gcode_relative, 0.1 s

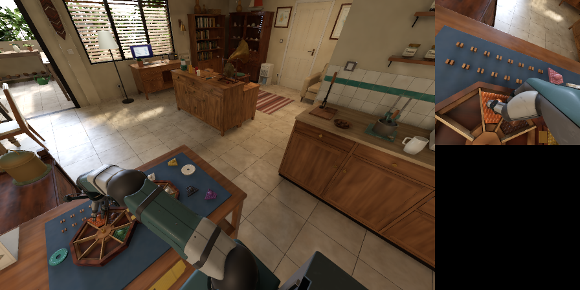R 668 232 905, -44 32 -84, 75 -37 -54, 0, tips 50 40 120, 20 49 122, 5 40 64. Base. Camera 2 113 1650, 57 -55 -61, -70 -72 0

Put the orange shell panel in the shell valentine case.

G91 G1 X0.2 Y0.2 Z-1.7
